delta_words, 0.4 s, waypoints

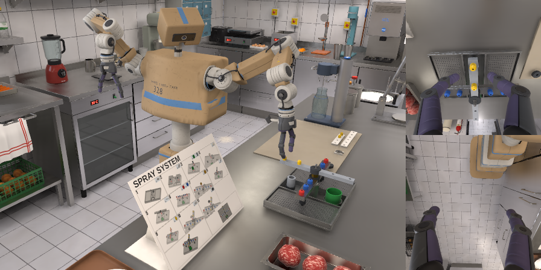R -430 485 1606, 0 100 0, 83 0 -56, 126, tips 0 -74 146, 0 74 147. L 336 608 1237, 10 99 -9, 58 2 82, 54, tips 0 36 146, 0 -35 147. Base. Camera 774, 0 40 92, 100 -1 0

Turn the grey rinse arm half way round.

R right 1 near 2 tipaway 0 L right 74 up 6 near 55 tipaway 4 tipleft 5 close 1t500500500i500499500 B500500500
